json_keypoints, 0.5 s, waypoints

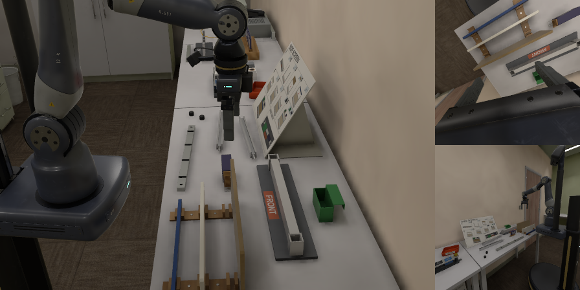R 467 21 356, 0 0 -100, 0 100 0, 110. Base. Camera 572 -870 801, -14 86 -49, 99 14 -4
{"arm": {"points": [466.9, 21.2, 475.7, 466.7, -43.8, 355.7, 466.6, 86.2, 355.7]}, "base": [0.0, 0.0, 0.000]}

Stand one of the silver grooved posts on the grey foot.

{"arm": {"points": [466.6, 24.0, 475.8, 466.4, -41.3, 356.0, 466.4, 88.7, 355.7]}, "base": [-16.0, 131.1, 0.118]}
